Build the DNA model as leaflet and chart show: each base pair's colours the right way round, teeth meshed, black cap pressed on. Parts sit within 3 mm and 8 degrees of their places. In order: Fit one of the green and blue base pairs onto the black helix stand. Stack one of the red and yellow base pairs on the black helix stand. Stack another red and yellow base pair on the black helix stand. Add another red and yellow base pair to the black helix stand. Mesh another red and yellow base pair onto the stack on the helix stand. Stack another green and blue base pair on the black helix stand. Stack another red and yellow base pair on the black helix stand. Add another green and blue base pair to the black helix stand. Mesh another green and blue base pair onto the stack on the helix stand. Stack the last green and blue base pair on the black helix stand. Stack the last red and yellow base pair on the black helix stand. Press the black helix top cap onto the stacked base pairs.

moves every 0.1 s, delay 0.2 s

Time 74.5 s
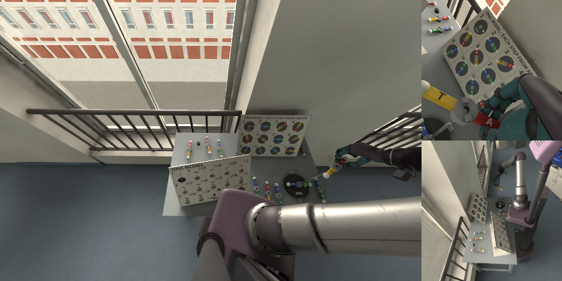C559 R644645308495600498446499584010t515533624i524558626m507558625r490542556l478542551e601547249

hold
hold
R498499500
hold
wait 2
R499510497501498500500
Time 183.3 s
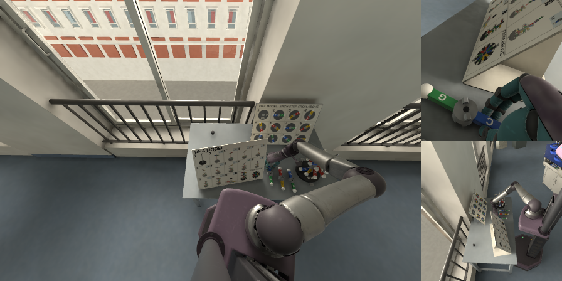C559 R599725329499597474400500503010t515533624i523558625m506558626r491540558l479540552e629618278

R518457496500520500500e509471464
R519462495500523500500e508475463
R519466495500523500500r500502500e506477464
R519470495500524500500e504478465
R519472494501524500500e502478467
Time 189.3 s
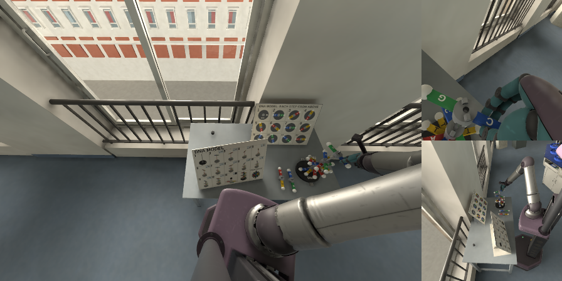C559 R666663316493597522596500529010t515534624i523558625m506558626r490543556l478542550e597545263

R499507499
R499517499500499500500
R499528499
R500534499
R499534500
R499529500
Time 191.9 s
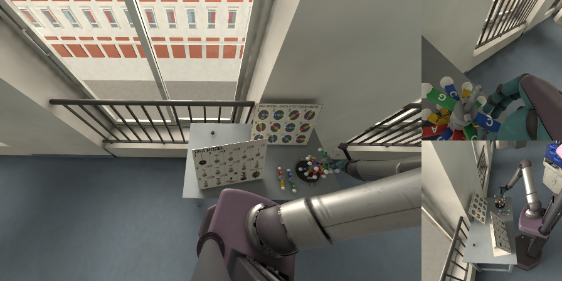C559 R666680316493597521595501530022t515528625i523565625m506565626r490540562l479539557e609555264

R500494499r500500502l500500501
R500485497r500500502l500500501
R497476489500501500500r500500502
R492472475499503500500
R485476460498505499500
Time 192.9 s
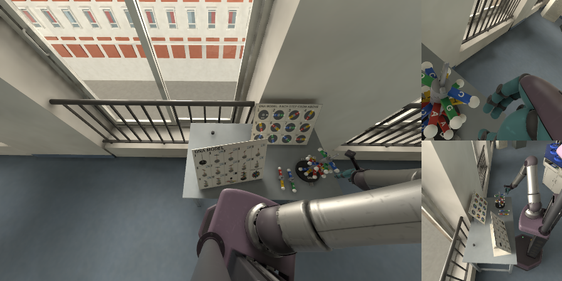C559 R657673297496598518598500520021t515529625i523565625m506565626r490540566l479539559e599545257

R470558501496509500500
R469559506496508500500
R468558508496508499500
R466557509496507499500
R467553509497507499500
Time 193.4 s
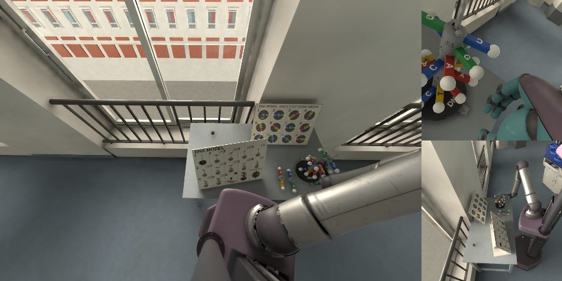C559 R644697297498599513600501508021t515529625i523565625m506565626r490540566l479539559e609560275

R470547507497506500500
R475538506498505500500
R480528504498504500500
R487518503
R493509502
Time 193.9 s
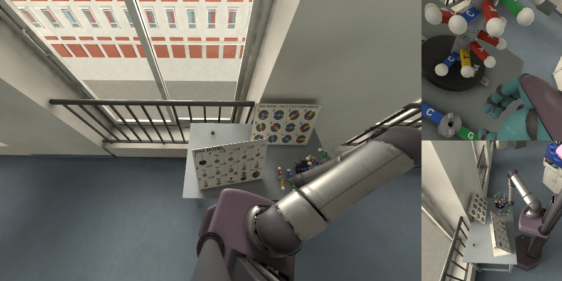C559 R633717300500600509600500499021t515529625i523565625m506565626r490540566l479539559e613578291

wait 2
R499500499
hold
R500501499
R500511499
R499520499
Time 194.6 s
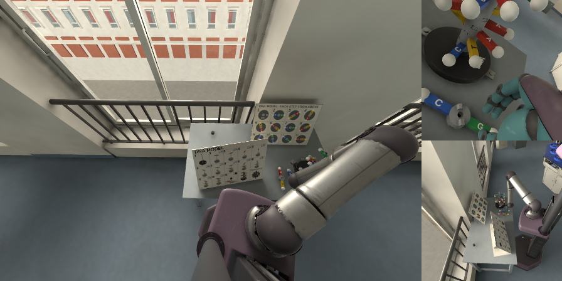C559 R631719300500600509600500498021t515529625i523565625m506565626r490540566l479539559e613581293

R499524499
R499520500
R500512500e506515498
Re504506497
hold
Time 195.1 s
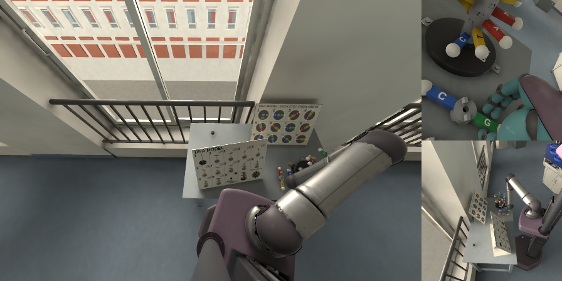C559 R631727300500600509600500498021t515529625i523565625m506565626r490540566l479539559e616590294

Rt500505500i500495500m500494500
hold
Rt500505500i500495500m500494500
Rt500505500i500494500m500494499
Rt500500499i500495500m500498499
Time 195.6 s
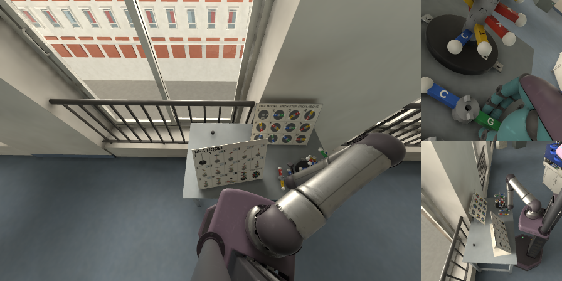C559 R631727300500600509600500498013t515532625i523561626m506560626r490540566l479539559e617590293

Rt500502499i500499499m500498499
Rt501507498i500498499m500497499r500500499
Rt501513497i499497498m500495498r500500497l501500498
Rt501514496i499495498m499494497
Rt501512496r500500497l501500497
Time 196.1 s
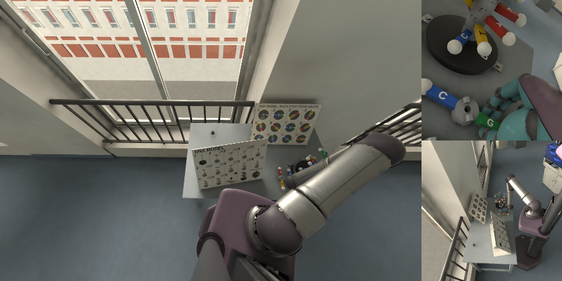C559 R631727300500600509600500498011t515532624i524559625m507558626r490540566l479539559e617590293

Rr500500497l501500497
Rt501511497
Rm500494498r500500497l500500498
Rr500500497l500500498
hold
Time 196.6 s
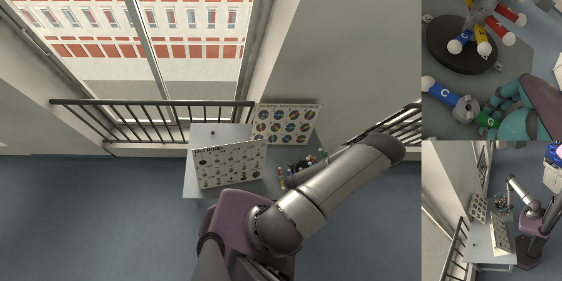C559 R631727300500600509600500498009t515534624i523559625m506558625r491540561l480539555e617590293

R499494499r500501498l500501498
R499484499
R498470505500499500500
R496458514500497500500r499501498l500501499
R493450526500494500500
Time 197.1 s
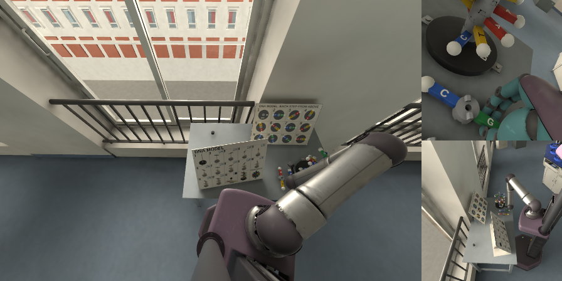C559 R631725300500600509600500498010t515534624i523559625m506558626r491541558l479540553e615585293

R490446536500492500500
R489445541500490500500
R489444543500488500500r500502499l500501499
R491442540500486500500
R495439535500484500500
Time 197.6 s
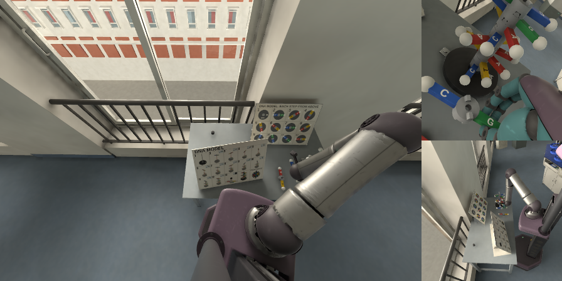C559 R628703313499600508600500508010t515534624i523559625m506558626r490541556l478541552e599562294

R503436527500482500500
R513435516500480500500
R525437507500478500500
R537442499500477500500
R547448494500477500500
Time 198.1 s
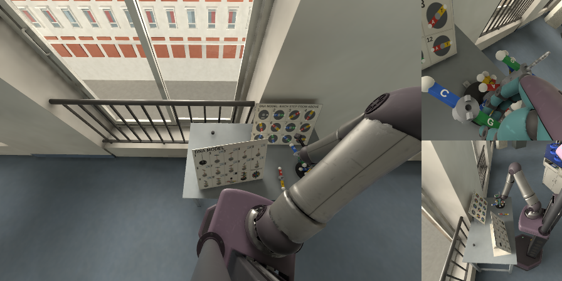C559 R629677326497600507594500534010t515534624i523559625m506558626r490543555l478542551e582543283

R553453491500477499500
R558458489500477499500
R560461488500477499500e533507451
R559466488500479500500
R553471490501481500500
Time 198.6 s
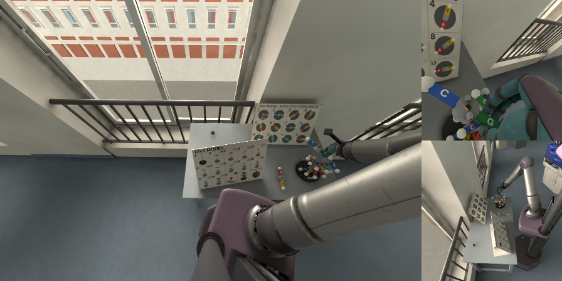C559 R649656324496600505577500564010t515534624i523559625m506558626r490543555l478542551e589540261

R543478492501485500500
R533484493501488499500
R521489495500492499500
R510494497
R503497499
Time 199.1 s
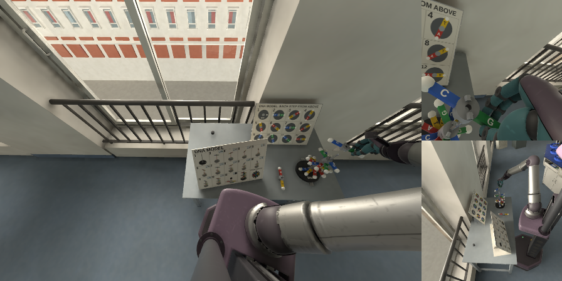C559 R669646320495600504559500581010t515534624i523559625m506558626r490543555l478542551e599545252

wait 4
R498499500
hold
R498499500
hold
hold
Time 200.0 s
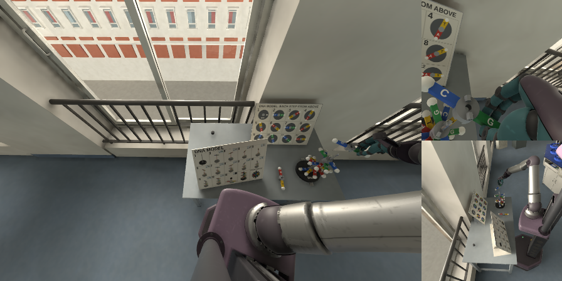C559 R671645320495600504558500582010t515534624i523559625m506558626r490543555l478542551e600545252

R497510498499501499500
R495522498498501497500
R495530498
R497529499
R499524498
R499518499
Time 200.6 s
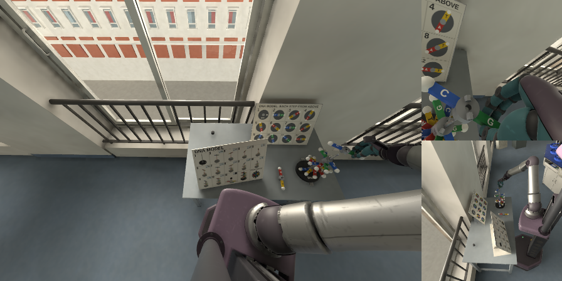C559 R670654320497600502558500581010t515534624i523559625m506558626r490543555l478542551e603548253

R499514499
R499512500
R499512499t500512496
R498511499
R498507499
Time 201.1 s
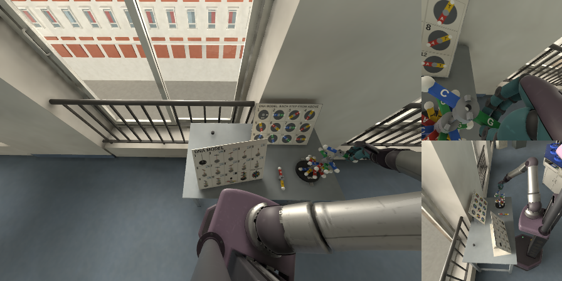C559 R670661320497600502558500581010t515534624i523559625m506558626r490543555l478542551e607551252

hold
hold
hold
R499505499
R499512499
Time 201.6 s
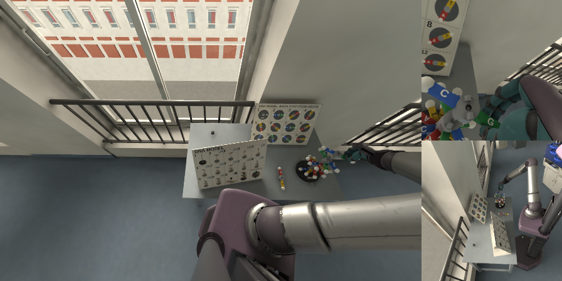C559 R670663320498600502558500581009t515534624i523559625m506558626r490543555l478542551e608552252

R499520499500501500500
R499524499
R499524499
R499520499
R499513499
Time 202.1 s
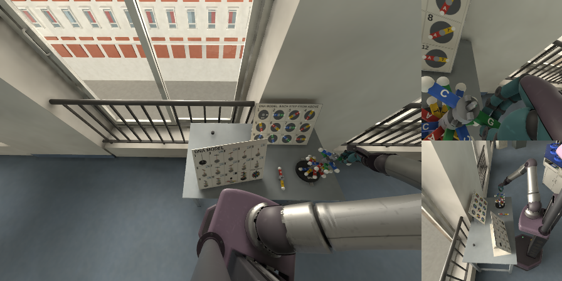C559 R670671320497600502559500581009t515534624i523559625m506558626r490543555l478542551e612557252

R498508500
hold
hold
hold
R499499499t500509498i500496499m500495498
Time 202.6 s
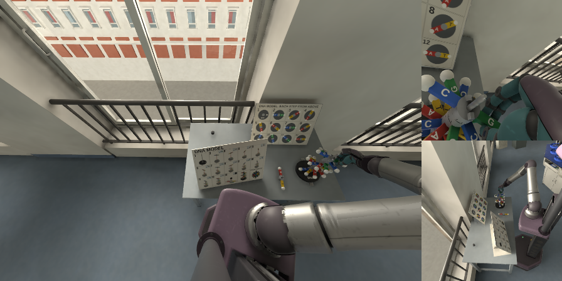C559 R670675320498600502559500581009t515534624i523559625m506558626r490543555l478542551e614560252

Rt500503499i500499499m500498499
Rt500499500i500501500m500501500
Rt500497500i500503500m500503500
Rt500495500i500505500m500505500
hold
Rt500498500m500504500r500498502l500499502
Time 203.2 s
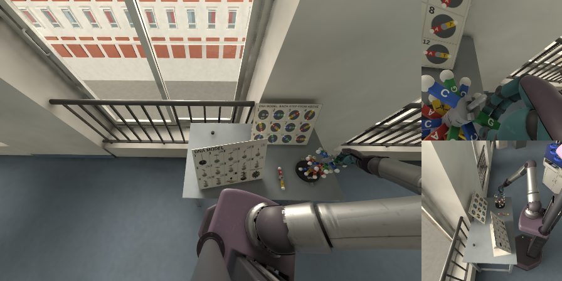C559 R670675320498600502559500581015t515531625i524562625m507561626r490543555l478542551e614560252

Rr500499504l500499503
Rr500498507l501497504
Rr500499506l501499505
Rm500500499r500499503
Rr500500502l500500503
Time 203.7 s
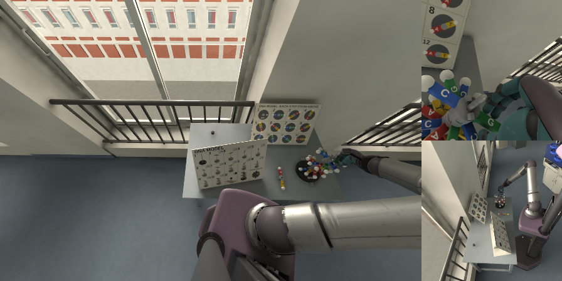C559 R670675320498600502559500581021t515529625i524564625m507565626r490541562l479539555e614560252

R499497499r500500502
R500489498l500500502
R500478497500501500500r500500502
R495463497500503500500l501500501
R486453499500507500500
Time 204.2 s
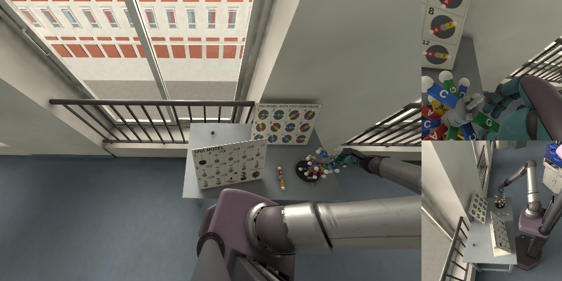C559 R670672319498600502559500581021t515529625i524564625m507565625r490541565l478539559e613558252

R472451502500511500500
R457457505500516501500
R445475508501519501500
R438493510501520501500
R437511510501520501500
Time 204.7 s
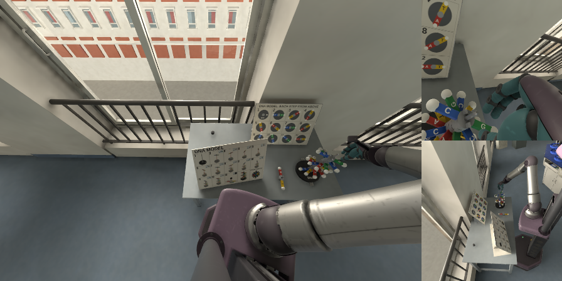C559 R658655321497600503572500569021t515529625i524564625m507565625r490541565l479539559e592541259

R440522510501519501500
R445532509501519500500
R451541508501520500500e474511553
R460550505500520500500e491521553
R470558500500519500500e507530550
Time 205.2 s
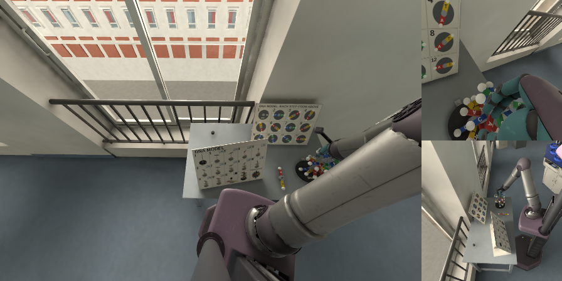C559 R634665326497600506589500545021t515529625i524564625m507565625r490541565l479539559e575538279

R479563493500518500500e522537546
R484565487501517501500
R486564480501517501500
R487562474501517500500
R486559468501516500500
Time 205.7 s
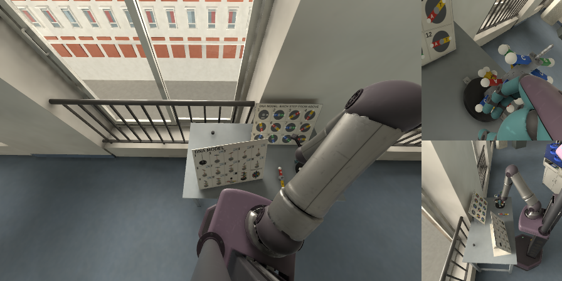C559 R624691323499600507598500519021t515529625i524564625m507565625r490541565l479539559e584554297

R484555465501515500500
R483547464501513500500
R483539466501511500500
R486528471501509500500
R489520477500507500500
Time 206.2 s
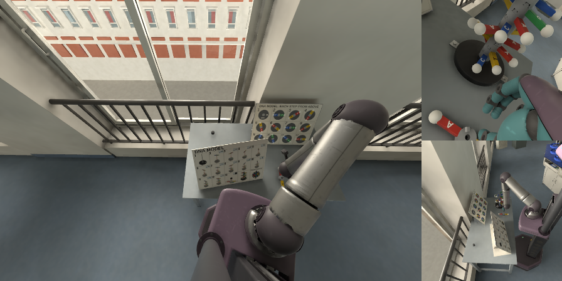C559 R617713309500600509600500498021t515529625i524564625m507565625r490541565l479539559e596575307

R493511486
hold
hold
hold
hold
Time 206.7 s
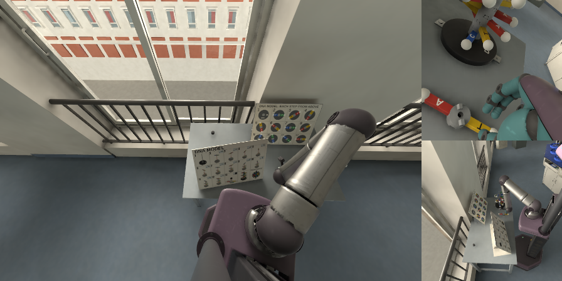C559 R615719303501600508600500492021t515529625i524564625m507565625r490541565l479539559e599582309

hold
hold
R501500499
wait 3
R500511499
R499521499
R499524500
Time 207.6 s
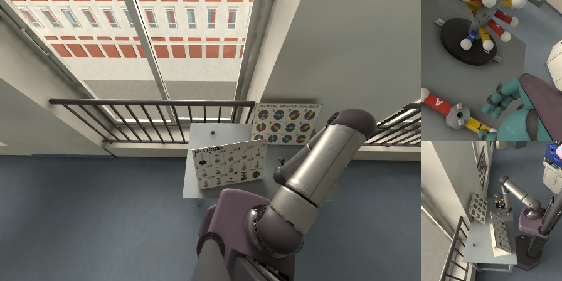C559 R615720303501600509600500492021t515529625i524564625m507565625r490541565l479539559e600583309

R499520500
R500512499
hold
R500501499
Rt500506500i500496500m500495500
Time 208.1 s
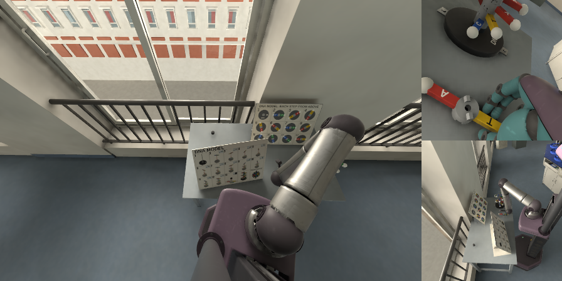C559 R615727303501600508600500492021t515529625i524564625m507565625r490541565l479539559e601591311

hold
hold
Rt500505500i500496500m500495500
Rt500500499i500496500m499500500
Rt500502499i500501500m500499500
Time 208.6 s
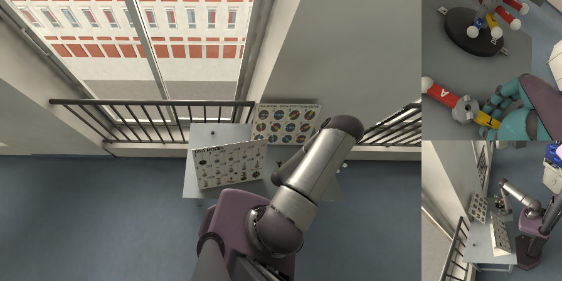C559 R615727303501600508600500492012t515534625i524561625m507561625r490541565l479539559e601591311

Rt501507498i499499500m500498499
Rt501512497i499498499m500496498r500500497l500500498
Rt501512497i499496499m500495498
Ri499494498m499494497l501500497
Rr500500497
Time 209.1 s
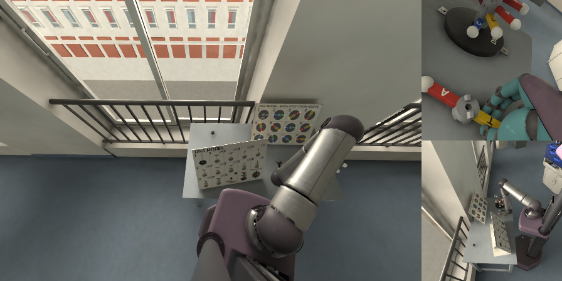C559 R615727303501600508600500492010t515536624i524561625m507560625r490541563l479539558e601591311

Rl501501498
Rm500494498r500500497l500500498
hold
Rr500500497l500500498
R500494499
R500484499
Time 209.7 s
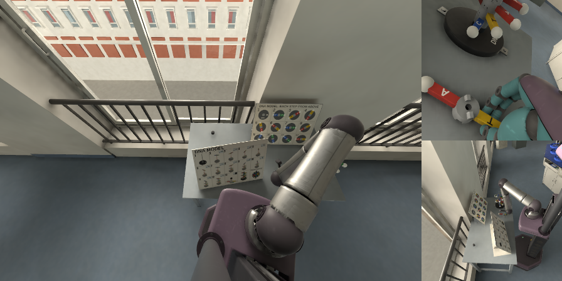C559 R615727303501600508600500492010t515535624i523560625m506560625r490540559l479539554e601591311

R504473506500498500500r500501498l500501498
R510464518500494500500
R515457530500488500500
R517452537500483500500r499501499l500501499
R516449538500479500500
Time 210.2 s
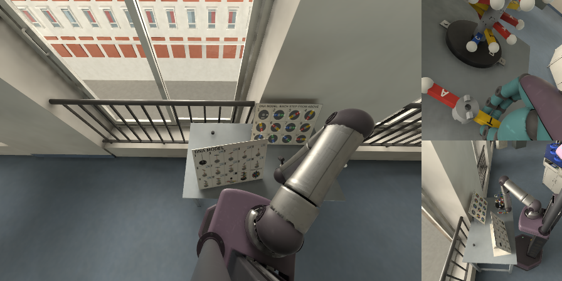C559 R617716309500600508600500498010t515535624i523560625m506560625r491541557l479541552e597578308

R514448537500478500500
R512447532500477500500
R511447527500476500500
R510447521500476500500
R509447515500476500500
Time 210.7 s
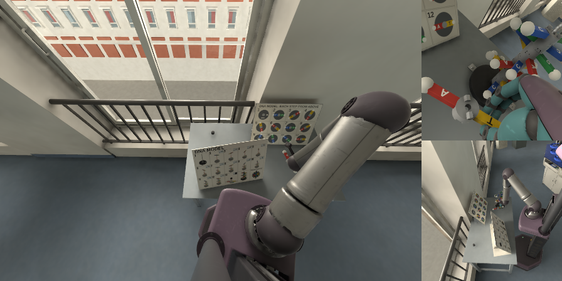C559 R623694324497600508595500530010t515535624i523560625m506560625r490542556l478542551e588557297

R510448510500476500500
R513449505500476500500
R518452501500476500500
R523456498500476500500
R529461497500476500500
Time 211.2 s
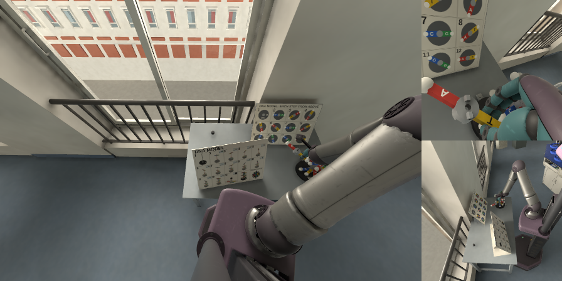C559 R628673329495600506579501562010t515535624i523560625m506560625r490542556l478542551e586542276

R535465496501476499500
R540469496501476499500
R543472496501476500500
R545474497501477500500
R546476496501477500500e538539455
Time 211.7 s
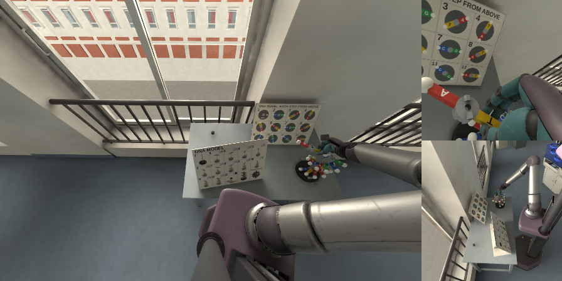C559 R642659328494600503552501586010t515535624i523560625m506560625r490542556l478542551e601546247

R547477496501477500500
R546478496501476500500
R544481496501477500500
R539484496501480500500
R531487497500484500500
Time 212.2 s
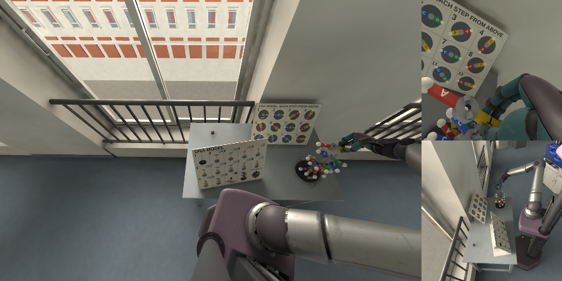C559 R662649327494600501519500598010t515535624i523560625m506560625r490542556l478542551e616563233

R522489498500488500500
R514492499500491500500
hold
hold
hold
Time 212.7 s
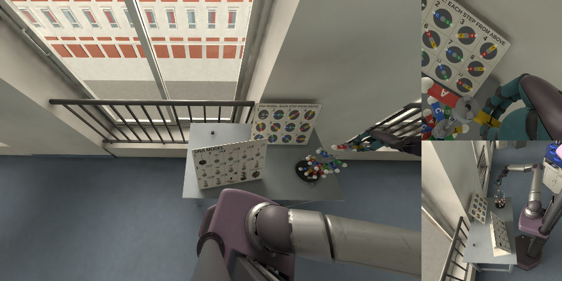C559 R672645326493600500501500600010t515535624i523560625m506560625r490542556l478542551e622572234

hold
hold
hold
R498499499t500510497r500501499
R497499499
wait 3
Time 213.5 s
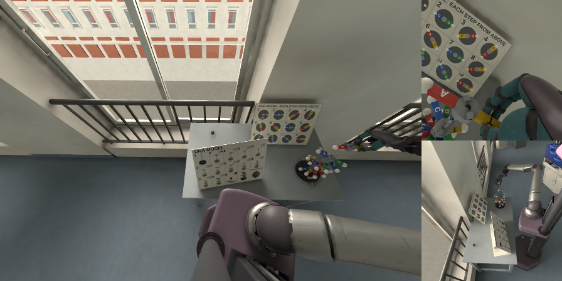C559 R672645326493600500501500600010t514535624i523560625m506560625r490543556l478542551e622572234

R497510498501501498500
R497521497501502497500
R497529496501502497500
R498529498
R498524499
R498519500
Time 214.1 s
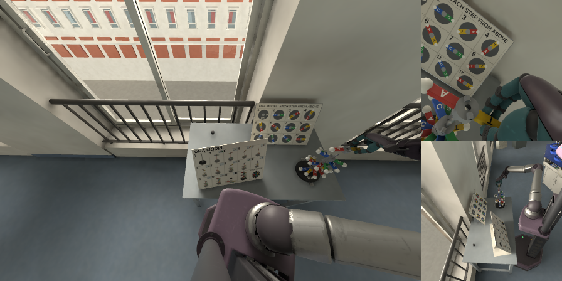C559 R672652325496600501503499600010t514535624i523560625m506560625r490543556l478542551e623574233

R498514500
R498512499
R498511499
R498511499
hold
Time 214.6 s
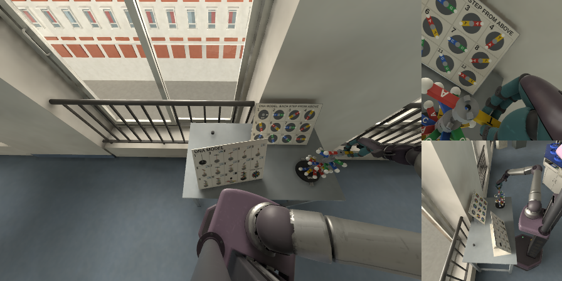C559 R672660325496600501503499600010t514535624i523560625m506560625r490543556l478542551e624577233

hold
hold
hold
R498506500
R499512500
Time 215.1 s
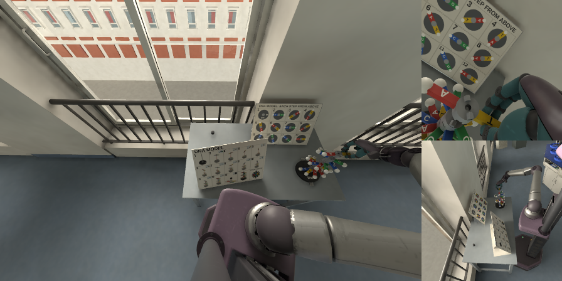C559 R672663325496600501503499600010t514535624i523560625m506560625r490543556l478542551e625578233

R499517500
R499517499
R499513499
R498508499
R498504499
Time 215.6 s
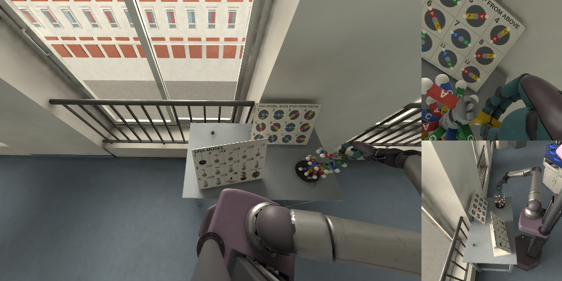C559 R672668325496600501503499600010t514535624i523560625m506560625r490543556l478542551e626582233

hold
hold
hold
Rt500505499i500498499m500497499
Rt500499500i500499500m500499500
Rt500498500i500502500m500502500
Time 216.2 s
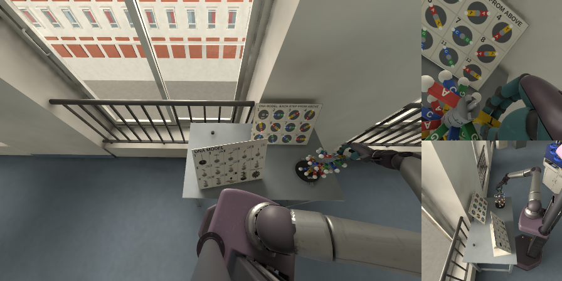C559 R672670325496600501503499600010t514535624i523560625m506560625r490543556l478542551e627582233

Rt500496500i500504500m500504500
Rt500496500i500505500m500505500
Rt500496500r500500501
Ri500501500r500499502l500499501
Rt501499500r500498506l501498505
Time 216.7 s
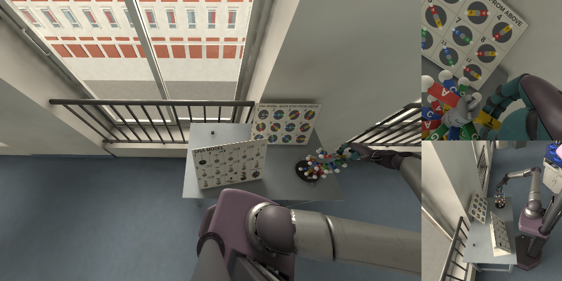C559 R672670325496600501503499600019t514530625i524564625m507564626r490543556l478542551e627582233

Rr500499504l500498504
Rm500499499r500499507
Rl501498503
R499498500r500499505l501499503
R500493500t500490500i500511500m500511500r500500502
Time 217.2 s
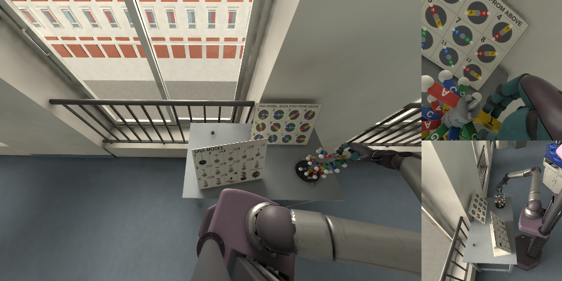C559 R672670325496600501503499600021t515529625i523564625m507565625r490541562l478539555e627582233

R501484500r500500501
R495473503500499500500i500509500l500500501
R483465508500497500500
R468465516500495499500l500500501e489476502
R453473523500493499500l500501501
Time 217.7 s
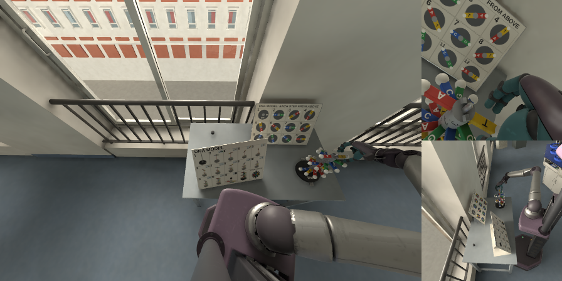C559 R671664326496600501502499600040t515519625i524575625m507575625r490540566l479538558e625578234

R443484527500492499500
R438495529500492500500
R437504529500492500500
R437510528500492500500
R438515528500492500500
